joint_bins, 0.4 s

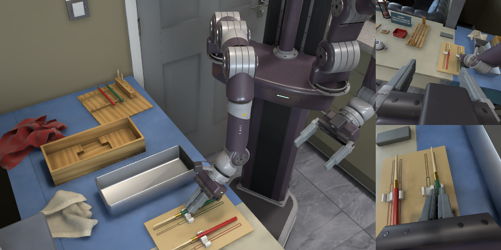R joints -32 74 2 92 -107 40 -15, 539 -53 31, 61 -35 -72, -50 -87 0, 8. L joints 42 1 45 130 -70 -61 5, 383 232 276, 79 -40 -47, -44 -90 2, 94. Torso joints 801. Base. Camera 1156 295 971, -66 -38 -65, -50 86 0

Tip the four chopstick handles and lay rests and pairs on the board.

127 129 128 127 129 130 127 62 128 128 128 128 128 128 128 255 128 128 128 128
